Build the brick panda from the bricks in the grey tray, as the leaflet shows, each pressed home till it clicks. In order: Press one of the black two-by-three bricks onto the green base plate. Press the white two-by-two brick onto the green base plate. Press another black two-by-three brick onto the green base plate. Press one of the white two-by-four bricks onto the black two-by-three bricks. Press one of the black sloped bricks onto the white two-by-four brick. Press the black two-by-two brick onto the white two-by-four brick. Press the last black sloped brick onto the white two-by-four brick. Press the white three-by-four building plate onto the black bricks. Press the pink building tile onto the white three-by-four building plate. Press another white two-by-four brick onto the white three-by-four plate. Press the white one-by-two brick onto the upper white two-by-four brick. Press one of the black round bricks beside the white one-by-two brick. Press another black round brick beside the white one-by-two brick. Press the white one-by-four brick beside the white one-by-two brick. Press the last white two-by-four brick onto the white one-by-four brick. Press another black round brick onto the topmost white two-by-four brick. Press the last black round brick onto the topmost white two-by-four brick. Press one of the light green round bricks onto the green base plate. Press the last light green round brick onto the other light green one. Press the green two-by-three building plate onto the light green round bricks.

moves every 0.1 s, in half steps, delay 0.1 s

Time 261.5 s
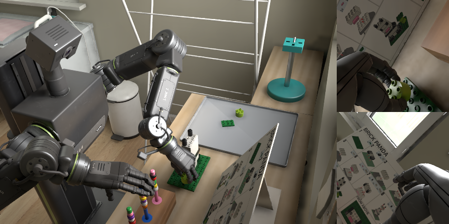C538 R468643367534594501594466502081t513490603i518589604m503590605r489590602l476588586e367645350 L498704427513598514423502564025t513480604i521443605m505443605r491465547l482465543e490626502

hold
hold
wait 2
L499502502
L499504502
L499506502
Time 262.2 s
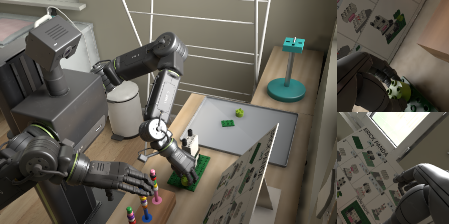C538 R468643367534594501594466502081t513490603i518589604m503590605r489590602l476588586e367645350 L498706427513598514423502564025t513480604i521443605m505443605r491465547l482465543e492629502

L499506502
L499506502
L499506502
L499506502
L499506504
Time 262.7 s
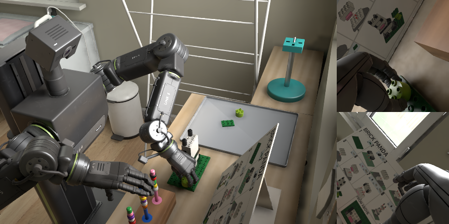C538 R468643367534594501594466502081t513490603i518589604m503590605r489590602l476588586e367645350 L498708427513598514423502564025t513480604i521443605m505443605r491465547l482465543e492630501

L499506504
hold
hold
L501508503t504472490i497516495m500514494r500499500
L501512503t505462482i496521492m499519490
L501514504502500501500t506461482m499519491
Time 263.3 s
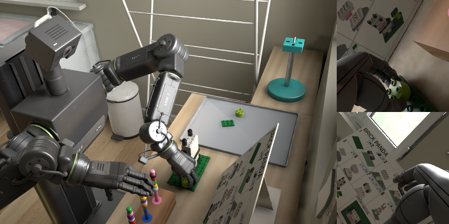C538 R468643367534594501594466502081t513490603i518589604m503590605r489590602l476588586e367645350 L498708427514598514423502564024t513480604i520443605m506443605r492464547l482465543e492630501

L501518504t506461481i498521492
hold
hold
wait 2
L499506504t504470488i496516495m499515494
L499502504t501489498i498506499m500505499
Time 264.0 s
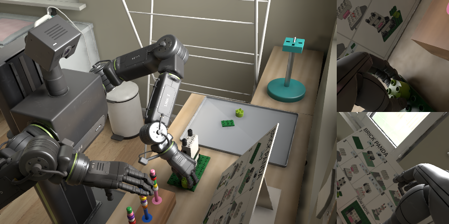C538 R467643367534594501594466502081t513490603i518589604m503590605r489590602l476588586e367645350 L498709427514598514423501564023t513479604i522444605m506443604r492464548l482465543e492631501

Lt500501500i500499500m500499500
L499502504t500501500i501499500
L499502504t500501500i501498500m500498500
L499498504t500502500i500498500m500498500
L499478502t500506500i500495500m500495500r500501501l500500501
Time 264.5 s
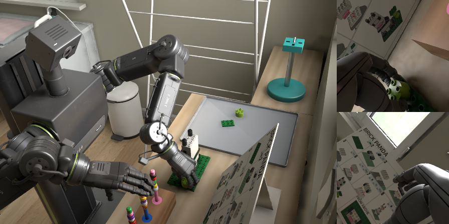C538 R468643367534594501594466502081t513490603i518589604m503590605r489590602l476588586e367645350 L498709427513598515423501564028t513482604i522441605m506441605r492464548l482465543e492631501

L499450502t500512500i500488500m500488500r500501504l500501503
L499414502i499489500r500501503l500501502e481456523
L499388504t500506500i498493500m500493501r500502503l500501504e476446532
L499370504r500502503e471442534
L499362504l501501503e467442533
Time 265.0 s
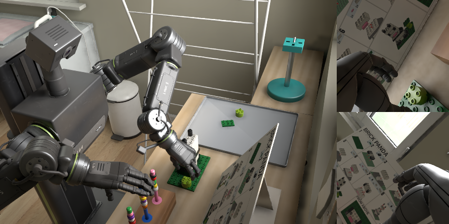C538 R468643367534594501594466502081t513490603i518589604m503590605r489590602l476588586e367645350 L498694427513598514423501564051t513493604i521429605m506429605r492466551l482467547e490625505

L499360502r500500502l501501502e455432527
L501360504l500500501e453436524
L505366510r500500501l500500501e450438527
L513380524500502500500r500500501l500500501e458450536
L533420556500510500500e483476568
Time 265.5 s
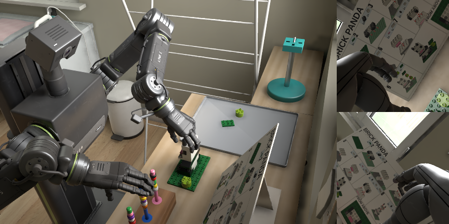C538 R468643367534594501594466502081t513490603i518589604m503590605r489590602l476588586e367645350 L498668427513598515423501564051t513493604i520429605m506429606r492467554l482467549e481611511

L554462587500518500500r500499501e509508601
L572500610500524500500e527536622
L577516618500524500500e534560628
L576526617500526500500
L574530617500526500500
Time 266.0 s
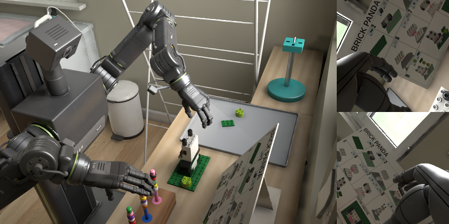C538 R468643367534594501594466502081t513490603i518589604m503590605r489590602l476588586e367645350 L511660447515598512433501574051t513493604i520429605m506429606r492466555l482467550e482613532

L574534615502526501500
L574536615502526501500e501574600
L574540615502526501500e494574591
L572542614500526500500e489570581
L571546612500526500500e486570569
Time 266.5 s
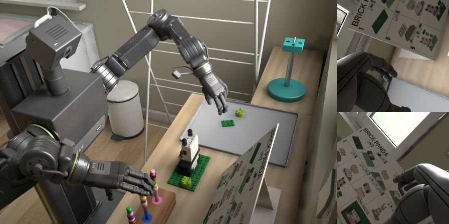C538 R468643367534594501594466502081t513490603i518589604m503590605r489590602l476588586e367645350 L528667471517598509449501586051t513493604i520429605m506429606r492466555l482467550e484629555

L572550610500526500500e486564559
L570554609503526499500
L571558607503526499500
L568564604503526499500
L564570601500526500500
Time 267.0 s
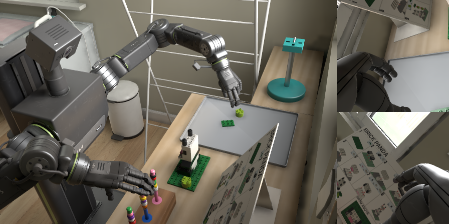C538 R468643367534594501594466502081t513490603i518589604m503590605r489590602l476588586e367645350 L543679494518598506466500594051t513493604i520429605m506429606r492466555l482467550e481643568

L559580593501526498500
L553586584501526498500
L539586564501520498500e510528497
L527582543503514499500e508524494
L514564522503508499500e509514493
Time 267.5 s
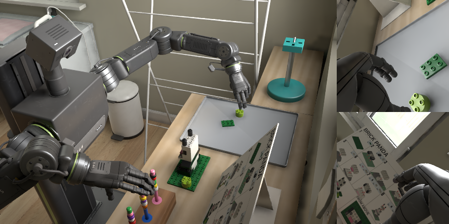C538 R468643367534594501594466502081t513490603i518589604m503590605r489590602l476588586e367645350 L555696511518598502483501599051t513493604i520429605m506429606r492466555l482467550e481653571

L505546510
L499524502
hold
hold
hold
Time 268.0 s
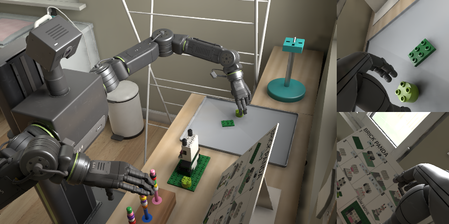C538 R468643367534594501594466502081t513490603i518589604m503590605r489590602l476588586e367645350 L556704513519598503486500599051t513493604i520429605m506429606r492466555l482467550e482655570

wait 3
L498498499
hold
hold
L496508501t500495500i500505500m500505500
L494518500
L495524502t500495500i500505500m500505500
L497522501t500496500i500505500m500506500
L497516501t500496500i500505500m500506500
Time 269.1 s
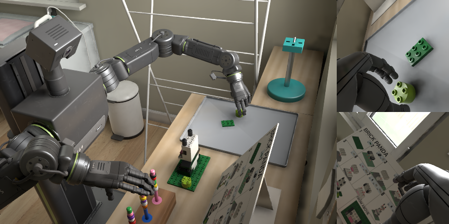C538 R468643367534594501594466502081t513490603i518589604m503590605r489590602l476588586e367645350 L556707513519598503486500599042t513489604i520434605m506433606r492466555l482467550e482656570

Lt500496500i500505500m500506500
Lt500496500i500505500m500506500
Lt500496500i500505500m500506500
Lt500496500i500505500m500506500
L498496499t499500500i500505500m500501499
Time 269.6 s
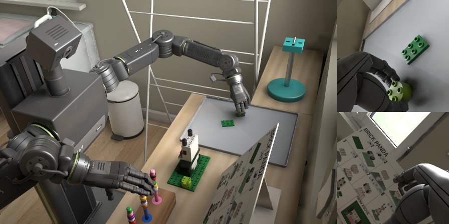C538 R468643367534594501594466502081t513490603i518589604m503590605r489590602l476588586e367645350 L555709513519598503486500599030t513484604i520440605m506441606r492466555l482467550e482656571

L498484499t500498500i500501500m500502499
L498470499t500491498i499503499m499505498r500500499l500500499
L499456502t502483496i499506498m499508497r500500497l501500498
L499452502t502483496i499507498m499508497
L499464502t501483496i499508498m500509497l501500498
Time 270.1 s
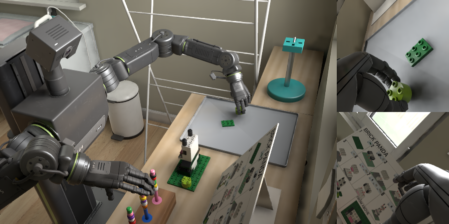C538 R468643367534594501594466502081t513490603i518589604m503590605r489590602l476588586e367645350 L555706513519598503486500599027t513483605i520443605m505444605r492466555l482467550e482656571

L498478499r500500498l501500498
Lr500500498
Lr500500498l500500498
hold
L498498499r500500498l500500498
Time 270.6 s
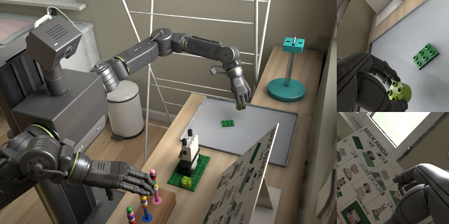C538 R468643367534594501594466502081t513490603i518589604m503590605r489590602l476588586e367645350 L556700513519598503486500599025t513482604i520444605m505444605r492466551l483467546e482655571

L499490491
L501476479
L506460451500494500500r500499498l500499499e518474472
L510448423499488502500e528464457
L511442396499484502500e536456440
L510440381499480502500e537454430
